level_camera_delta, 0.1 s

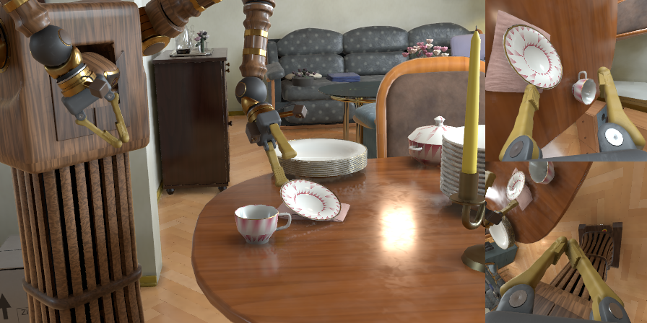R -245 243 1123, 46 87 18, -81 50 -31, 0. L 76 342 1228, 31 68 -67, 10 -72 -69, 100. Camera 450, -1 26 97, 100 4 0

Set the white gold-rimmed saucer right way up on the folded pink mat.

R500500500500500500500 L478496460530523502500
